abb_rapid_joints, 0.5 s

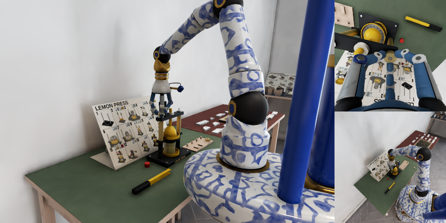R joints 54 20 32 109 -13 54 -75, 434 -195 242, 1 0 -100, 51 86 0, 23, tips 0 -19 146, 18 9 146, -17 9 146. Torso joints 585. Base. Camera 24 691 493, 38 -89 -24, -92 -40 2
MoveAbsJ [53.7,20.1,31.6,108.6,-12.9,54.3,-75.5], vmax, fine, tool0;
g_MoveTo 23.1;
Set_thumb [0.0,-19.4,146.2];
Set_index [17.8,9.3,146.1];
Set_middle [-16.8,9.2,146.1];
Set_torso [585.3];
Set_base [0.0,0.0,0.0];

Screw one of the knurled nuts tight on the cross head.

MoveAbsJ [44.9,18.7,20.9,108.4,-8.1,54.0,-15.2], vmax, fine, tool0;
g_MoveTo 8.4;
Set_thumb [0.0,-7.3,140.8];
Set_index [1.5,0.9,137.5];
Set_middle [-2.3,0.0,138.1];
Set_base [0.0,0.1,0.0];
